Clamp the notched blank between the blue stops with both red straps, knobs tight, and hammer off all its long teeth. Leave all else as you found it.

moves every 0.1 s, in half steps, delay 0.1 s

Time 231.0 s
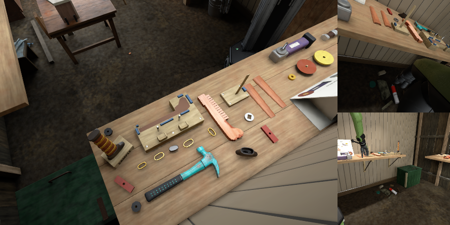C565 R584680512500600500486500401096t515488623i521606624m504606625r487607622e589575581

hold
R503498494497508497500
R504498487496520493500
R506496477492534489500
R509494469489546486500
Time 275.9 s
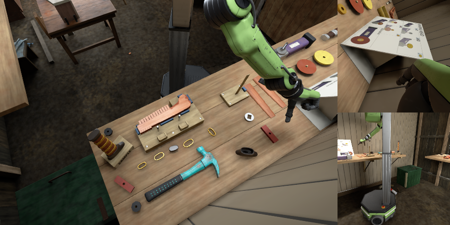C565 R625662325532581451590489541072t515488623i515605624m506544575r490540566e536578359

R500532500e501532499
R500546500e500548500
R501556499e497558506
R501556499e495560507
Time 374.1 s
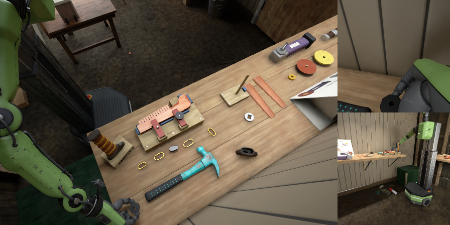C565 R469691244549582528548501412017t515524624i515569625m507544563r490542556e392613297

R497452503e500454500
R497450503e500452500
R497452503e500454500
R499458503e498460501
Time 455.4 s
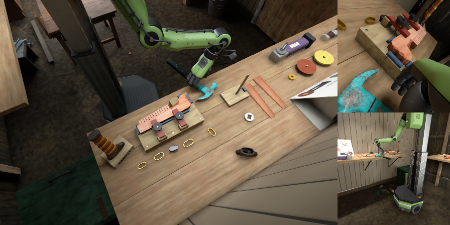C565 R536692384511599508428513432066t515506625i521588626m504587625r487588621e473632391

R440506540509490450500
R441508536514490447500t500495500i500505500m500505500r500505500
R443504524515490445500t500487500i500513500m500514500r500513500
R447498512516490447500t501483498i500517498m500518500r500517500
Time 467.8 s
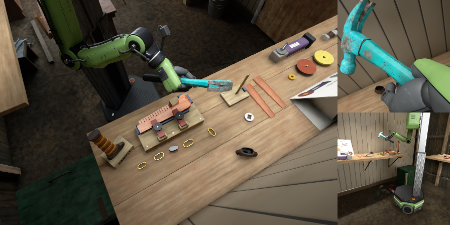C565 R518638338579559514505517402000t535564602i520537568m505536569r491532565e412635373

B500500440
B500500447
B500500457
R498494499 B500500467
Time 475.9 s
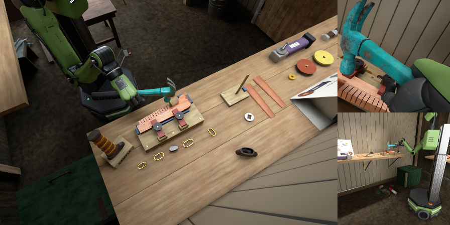C565 R468674343528595487548474416000t535564602i520537568m505536569r491532565e390684387

hold
R499460506493502483500
R493404505483504464500
R484362512478504449500
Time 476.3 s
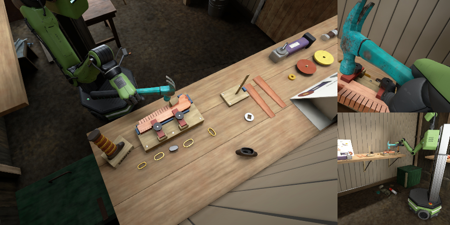C565 R468669343534593484546469417000t535564602i520537568m505536569r491532565e390684387

R477354522477500446500
R481392522482498458500
R491448513
R511562497509498512500
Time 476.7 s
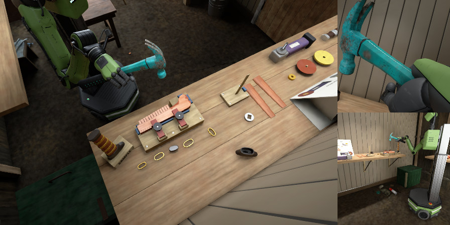C565 R466644345560575471532445423000t535564602i520537568m505536569r491532565e385681381

R533688482523496545500
R537776482533492564500
R515794506536488568500
R493764526534486559500
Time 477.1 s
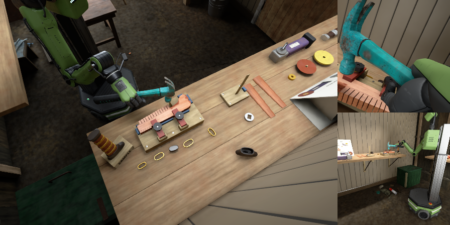C565 R470691343529595489550475417000t535564602i520538567m506536569r491532567e385689392

R488592518511494522500
R498398487486502483500
R503320465474506472500i501507492
R501346478480504473500m500509496
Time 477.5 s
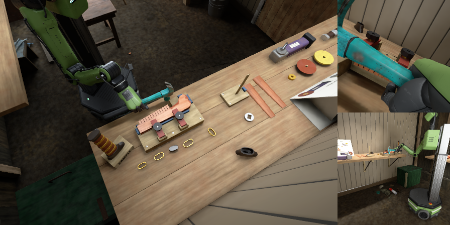C565 R471685343534593487547471417000t535564602i519538563m506537559r492535554e384689390

R489432499492502489500r499508494
R497474501m499509498r498508495
R504492500
R503496504m499510499r498508495
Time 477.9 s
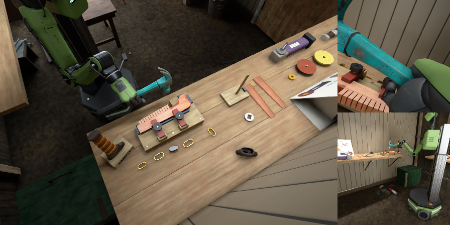C565 R470677342538591483545466418000t535564602i520538564m506537559r491535555e385687388

Ri501509494
R501492507501498498500m500510499r499508495 B500500504
Ri501509495m500510499r499508495 B500500515
Ri501510495r499508495 B500500533
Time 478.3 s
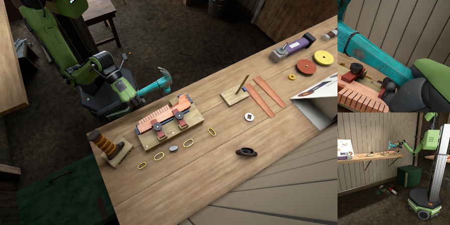C565 R472676343537591483547466419000t535564602i520539565m506538561r491536557e386687388

R507496508m499510499 B500500550
Rm499510499 B500500562
R503496509i502509494r499508495 B500500569
R502496507502500497500 B500500570
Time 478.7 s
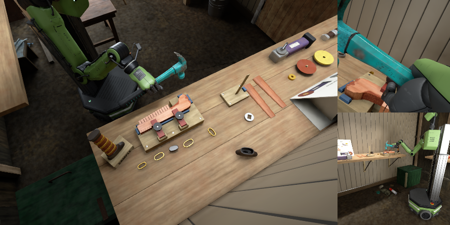C565 R493676364540591490560466428000t535565602i520540566m505538562r491536558e402687394

B500500566
Ri501508493m500510499r498507494 B500500557
B500500545
R497496506i500506493r499507494 B500500529
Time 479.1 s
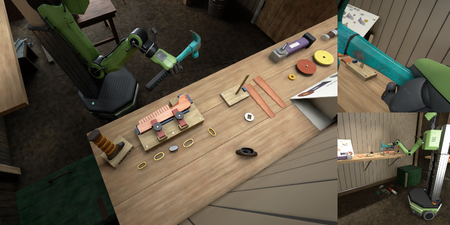C565 R512676389541591497572466439000t535565602i521541566m505539563r490537559e416687403

hold
R497496503
Rm500510499
hold
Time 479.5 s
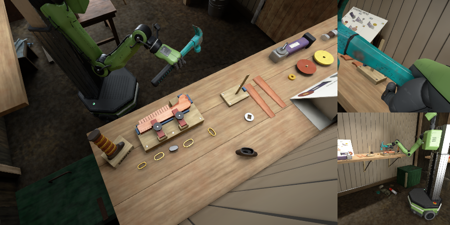C565 R513676391541591497573466440000t535565602i521541566m505539563r490537559e417687403

Ri499506492
hold
Rm500511499
hold
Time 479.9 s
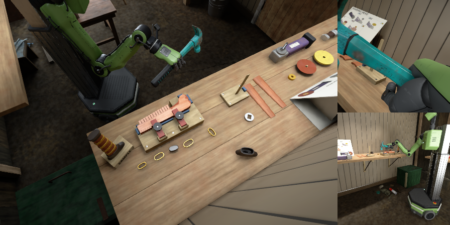C565 R513676391541591498573466440000t535565602i521541566m505539564r490537559e417687403

hold
R479494481503508500500i499506492
R458494459505518503500m500511500
R439494439508528506500
R427494431508534509500r500507493
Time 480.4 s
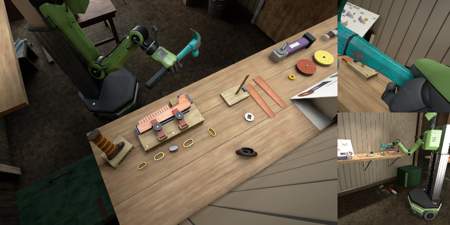C565 R505676383538592494566469431000t535565602i520541566m505539564r490537559e413685396

R420494423506538510500
R419494422503540510500e460472437
R416494422502542509500i499506491e465476436
R416498424501544510500
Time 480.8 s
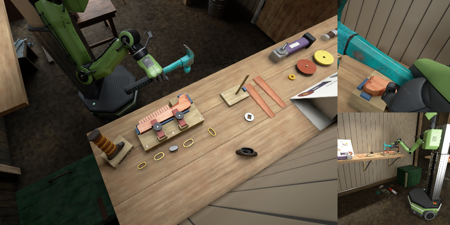C565 R490676368529595487549474417000t535565602i520541566m505539564r490537559e406680386

R417492423499544508500
R418496427498542507500e458464447
R429496440497536505500e470476458
R447498456498528504500i500505491r500506492e483488470
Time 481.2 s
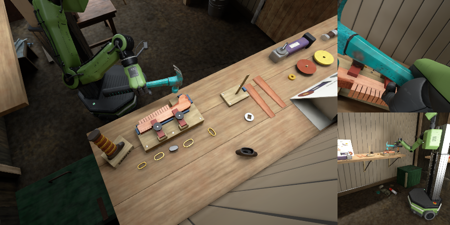C565 R471676351515596476520473406000t535565602i520541565m505539564r490537559e395672373

R474492475498516501500e489488483
hold
R498494504m500512500
hold
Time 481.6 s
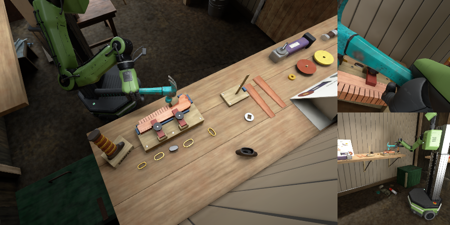C565 R467676347511596474514473405000t535565602i521540565m505539564r490537559e394671371

R500486503499498493500
R495438504487496482500e488476479
R489386509473494468500e481456459
R483362520468490462500i499505491m500512501e479444453
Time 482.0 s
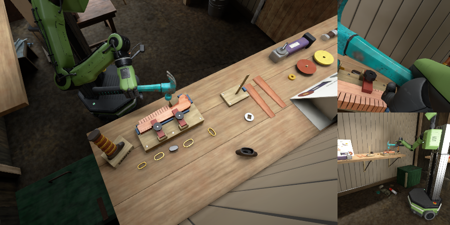C565 R467668347517593468513465407000t535565602i521540565m505539564r490537559e392667369

R482368525470488465500
R487418522482492476500
R496490508499498493500
R509618489525506524500i499506491e503560531
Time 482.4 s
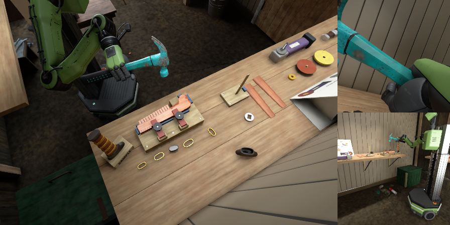C565 R464647350536582455510448415000t535565602i520540565m505539564r490537559e387655361

R513732478547512550500e518622568
R505796496557510562500
R486794524556502560500
R481686534536498537500e504572570
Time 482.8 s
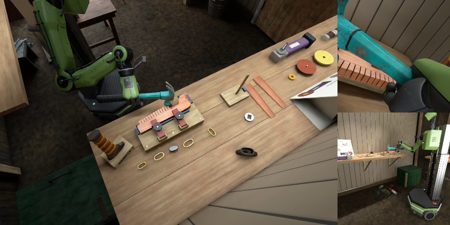C565 R465699350502599485516485403000t535565602i520541563m506539565r490538565e389678377

R489488499497498505500i500506493r499506487e501502492
R503512485501500507500m500511499 B500500501
Rr499506486e505496496
Re508500494
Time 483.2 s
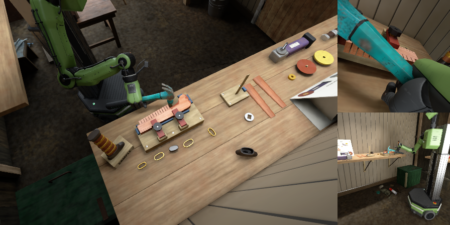C565 R468701353513599489511487401000t535565602i520541563m506539566r490538564e387677379

Rm500511499r500505486e515510493
Ri500506493e515510493
R484506484500496518500
Rm500510498r500505485e505496496
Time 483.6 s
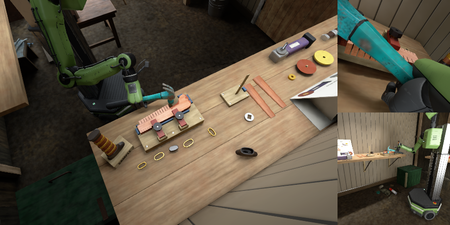C565 R468700353512599488512487402000t535565602i520541563m506539565r490538564e388677379

R483496486i501506494
R484476487497498518500r500505485
R484450487496500517500m499511499r500506485
R488428489495500512500r500506485e526476484
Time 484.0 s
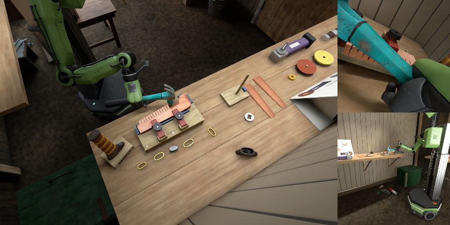C565 R466696352506599488513487402000t535565602i521541563m506539564r490537561e388673378

R491416492492500506500r500505486e530480480
R496420501494500502500e530488483
R498432501496500498500i499507495r499506489e524482488
R500460503
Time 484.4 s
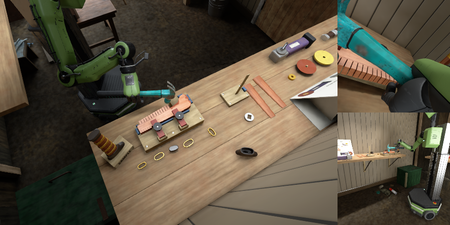C565 R465683350501599483513483402000t535565602i521541563m505538563r490537558e392670375

Re504498499
Re504508499
R504498505e510520499
Rm500512501r500506490
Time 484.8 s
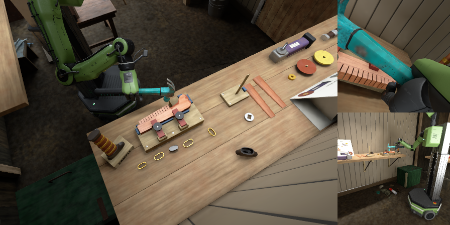C565 R464680350501598483513483402000t535565602i521540563m505538563r490537558e393668375

hold
Ri499508496
R493468495491498489500
R477406472467498473500
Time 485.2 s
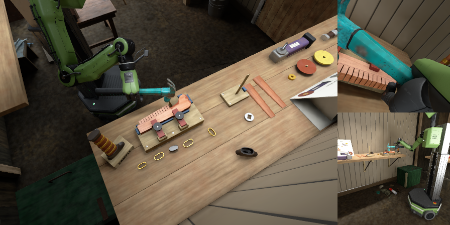C565 R464678350502598480514480403000t535565602i521541563m506538564r490537558e393668373

R468348465448494460500
R467326489444488455500m500512501r499506490
R476352512454486463500
R490418516475490479500r499506491
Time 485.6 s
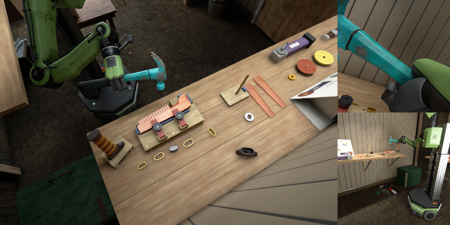C565 R459650344526583450510447416000t535565602i520541563m506538564r490537559e382650360

R503518500500498503500
R512654474528502534500m499513501
R510756463545500556500
R497802484551492564500r500506490
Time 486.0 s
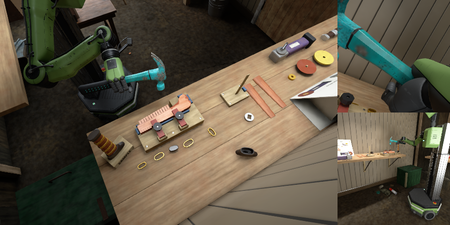C565 R460672341511591459521458412000t535565602i520541564m505539564r490537559e379656363

R480796514549486558500
R488630520523490525500
R502508490501502504500m500511499r500504486
Rr500504486
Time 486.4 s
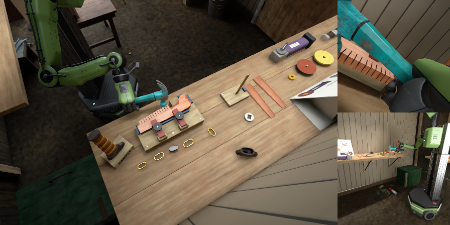C565 R460692343507595471526470408000t535565602i520542564m505540567r490538564e377665369

Rm501511498
Ri500506494r500504486
Rm500510498r500504485
R498498494499502508500e517516501
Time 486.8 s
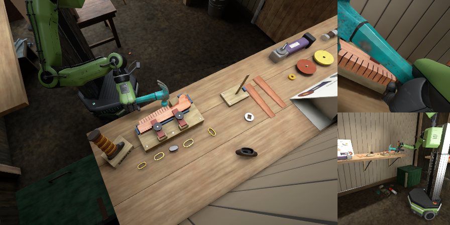C565 R461692343508595471526470408000t535565602i520542564m505540566r490538563e378665369

R499466493495504507500i501505494m500510498r500504485
R499430493490504503500m500510498r500504484
R495402494487506497500i500506494m500510498r500505485
R488396502485506492500
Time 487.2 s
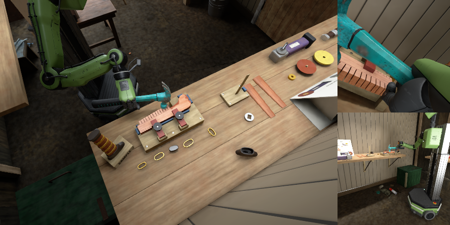C565 R461683341506594466525465410000t535565602i521541564m505539564r490537558e380664367

R487394506484506487500
R488408507487504487500
R494444505492502491500
hold
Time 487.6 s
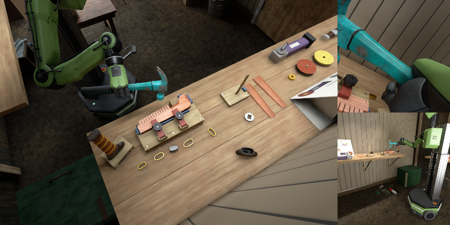C565 R459664341510589455519454413000t535565602i521541563m505538563r490536558e382655362

hold
Rr499506490
R502496506 B500500498
Rm501512501 B500500488
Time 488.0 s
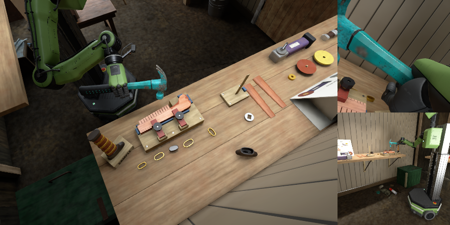C565 R458663341510589455519454413000t535565602i521541563m505538563r490536558e381654361

B500500475
R500496503 B500500468
Rr500506491 B500500476
hold
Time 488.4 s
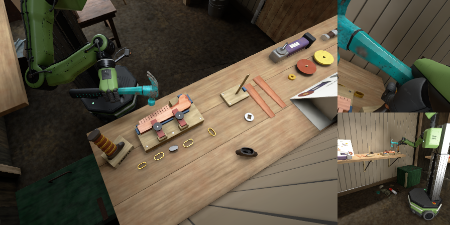C565 R447663334507589454512454412000t535565602i521541563m506538564r490536558e372654360

R507496507
Rm499512501
hold
Rr500506492
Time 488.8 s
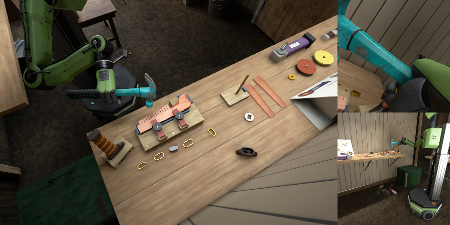C565 R448663335507589454512454412000t535565602i521541563m505539564r490537558e373654360

R501496504501500496500
hold
hold
hold
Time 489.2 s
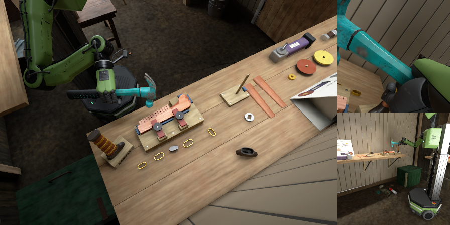C565 R448663335507589454512454412000t535565602i521541564m505539564r490537559e373654360

hold
R500498503r499506492
R500510503e501516499
R500526503e503532500
R501534504e504542501
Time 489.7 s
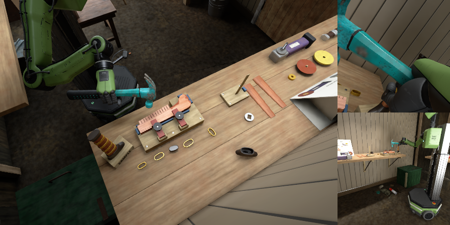C565 R448665334507589454512454412000t535565602i520541564m505539564r490537559e372657360

R501526504e506536500
R501510504e504524501
hold
Re501502501
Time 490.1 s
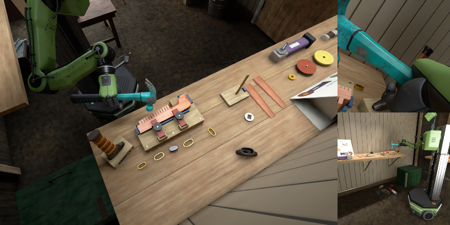C565 R447671334506589454512454412000t535565602i520541564m505539564r490537559e372661360

Rr500506492e506510500
Re511524500
R503496503
hold
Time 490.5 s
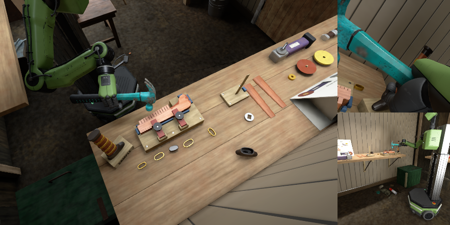C565 R447670334507589454512454412000t535565602i520541564m505539564r490537559e371659360

R504496507503500494500
R520502517513502487500
R541510527523504481500e548552532
R567518538533508474500m501512500
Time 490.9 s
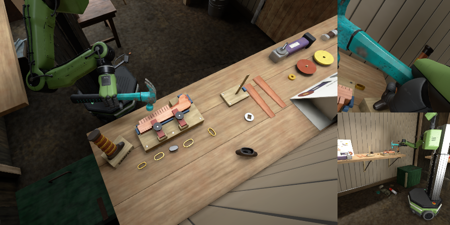C565 R450671336510591459509458410000t535565602i520541564m505539564r490537559e375662363

R587526546541510471500
R600518545544512468500
R601520547544516468500
R601518544544518471500
